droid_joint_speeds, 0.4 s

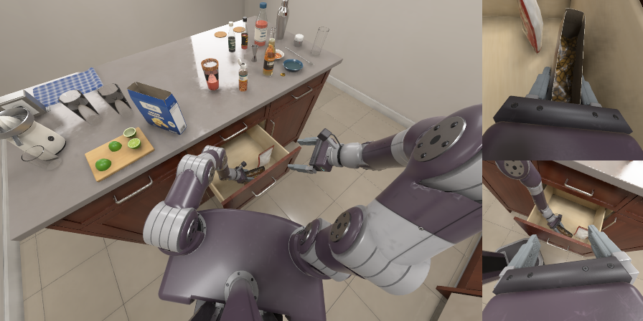R joints 26 -3 18 133 69 53 21, 361 -151 1026, 38 64 -67, 92 -29 25, 94. L joints -6 92 27 54 119 45 8, 484 10 557, 36 -65 -67, -87 -49 1, 47. Torso joints 665. Camera 10 8 1525, 51 7 -86, 13 -99 0

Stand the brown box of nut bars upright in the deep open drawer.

[0.00, 0.00, 0.03, -0.01, 0.01, -0.01, -0.02, 0.00, 0.00, 0.03, -0.01, -0.04, -0.01, -0.01, 0.02, 0.62, 0.000]
